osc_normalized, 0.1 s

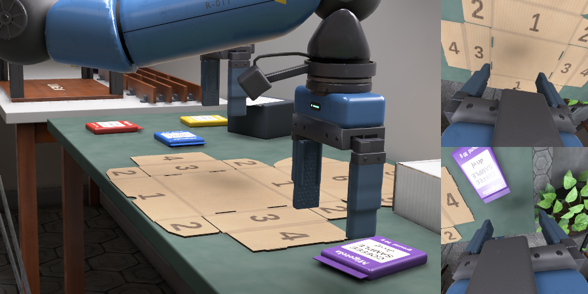R 393 -396 88, 0 0 -100, 0 -100 0, 94. L 458 36 133, 0 0 -100, 0 -100 0, 94. Base. Camera 9 -995 300, 39 90 -21, 92 -39 2

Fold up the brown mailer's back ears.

[0.037, 0.092, -0.026, 0.000, 0.000, 0.000, -0.15, -0.016, 0.031, -0.074, 0.000, 0.000, 0.000, -0.15, 0.000, 0.000, 0.000]
